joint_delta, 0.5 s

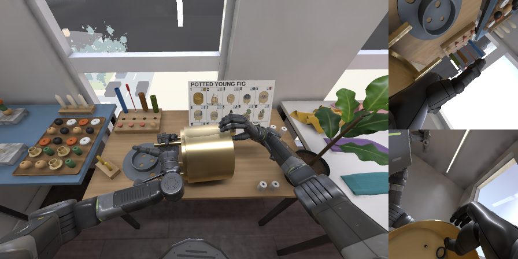R joints 46 18 -39 37 -24 100 76, 487 -84 227, -16 98 -16, -3 15 99, 36, tips 15 22 124, 21 72 125, 4 72 126, -12 73 121, -28 76 109. L joints 31 28 -71 108 124 86 89, 488 152 246, 75 20 63, -61 -18 77, 0, tips 112 -48 60, 22 -43 65, 5 -40 64, -2 -28 57, -25 -39 71. Torso joints 313. Base. Head 3 46. Camera 85 4 683, 67 4 -74, 5 -100 0

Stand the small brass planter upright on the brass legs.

R497504501507501498501499t500500500i500499500m500499500r500499500l500500500 L500501500500500499500500t500499501i496502497m500500500r500500500l500500500 B500500500
